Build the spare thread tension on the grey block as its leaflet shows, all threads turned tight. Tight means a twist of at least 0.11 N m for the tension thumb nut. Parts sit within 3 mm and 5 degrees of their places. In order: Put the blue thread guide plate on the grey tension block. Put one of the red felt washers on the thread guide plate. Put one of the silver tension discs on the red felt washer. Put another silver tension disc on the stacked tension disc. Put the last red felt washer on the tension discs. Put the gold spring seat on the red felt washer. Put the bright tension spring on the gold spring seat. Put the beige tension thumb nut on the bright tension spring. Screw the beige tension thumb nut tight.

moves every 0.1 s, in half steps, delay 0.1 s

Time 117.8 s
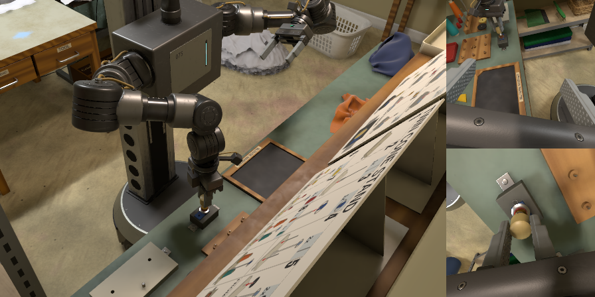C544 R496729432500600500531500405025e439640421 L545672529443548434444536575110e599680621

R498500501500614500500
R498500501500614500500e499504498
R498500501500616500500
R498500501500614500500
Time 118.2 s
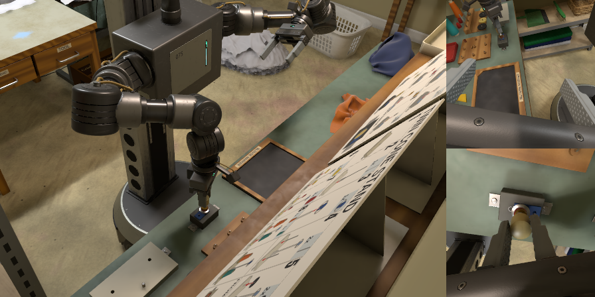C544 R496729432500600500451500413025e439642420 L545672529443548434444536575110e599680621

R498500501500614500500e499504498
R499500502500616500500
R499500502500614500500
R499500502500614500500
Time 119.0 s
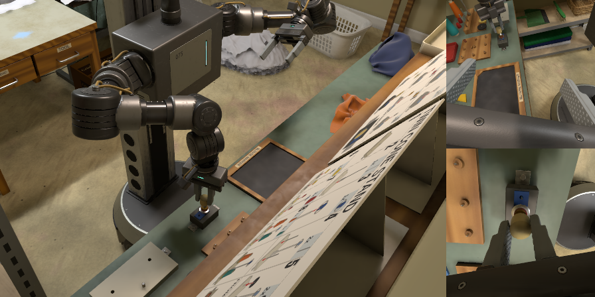C544 R496729432500600500417500556025e439643420 L545672529443548434444536575110e599680621

R501500502500616500500e501494502
R501500502500614500500
R501500502500614500500
R500500500500614500500e499504498
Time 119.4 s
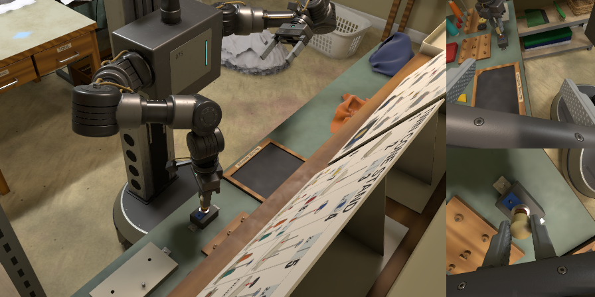C544 R496729432500600500485500599025e439643420 L545672529443548434444536575110e599680621

R500500500500614500500
R500500500498616501500
R500500500498590501500
R500500500500546500500
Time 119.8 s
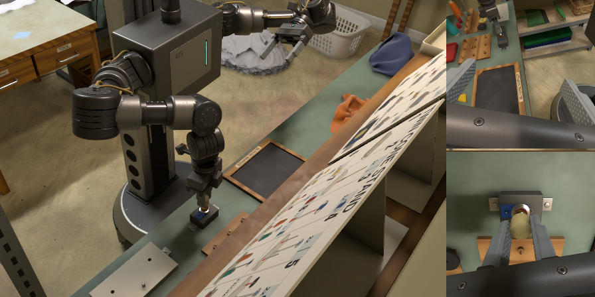C544 R496729432500600500561500579025e439645419 L545672529443548434444536575110e599680621

hold
hold
hold
R500500500500500500510
R500500500500500500506e501492504
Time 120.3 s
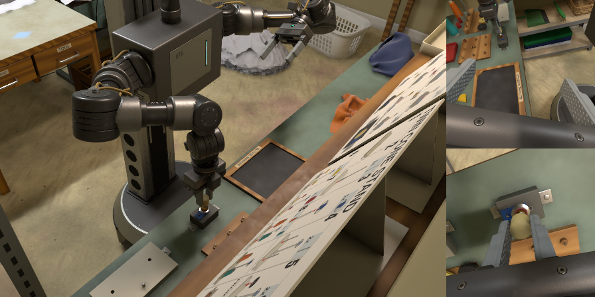C544 R496729432500600500570500571025e439645419 L545672529443548434444536575110e599680621

hold
hold
R500500500500476500500
R500500500500432500500
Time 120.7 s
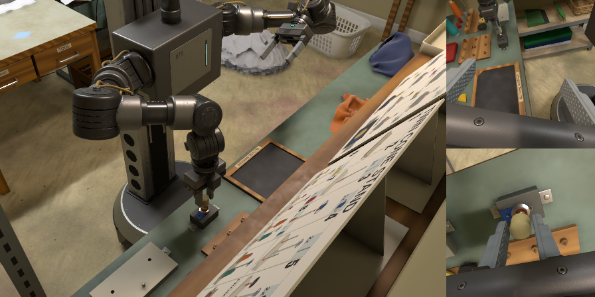C544 R496729432499600500566500575031e439644419 L545672529443548434444536575110e599680621

R500500500500398500500
R500500500500386500500e499490504
R500500500500384500500
R500500500500386500500
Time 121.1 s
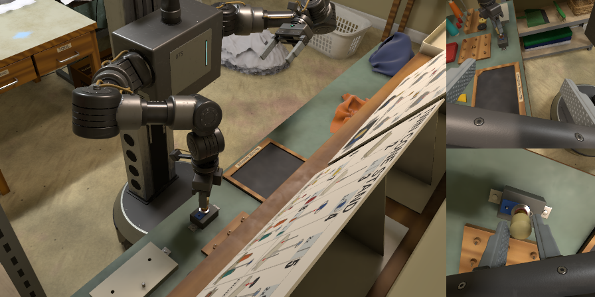C544 R496729432500600500494500600031e439643420 L545672529443548434444536575110e599680621

R501500502500386500500
R500500500500386500500e501492504
R500500500500386500500
R498500501500386500500
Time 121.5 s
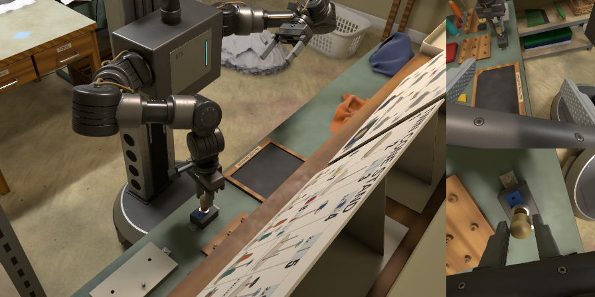C544 R496729432500600500423500563031e439642420 L545672529443548434444536575110e599680621

R498498501500386500500e501492504
R500498500500384500500
R500500500500384500500
R500500500500386500500e502492506
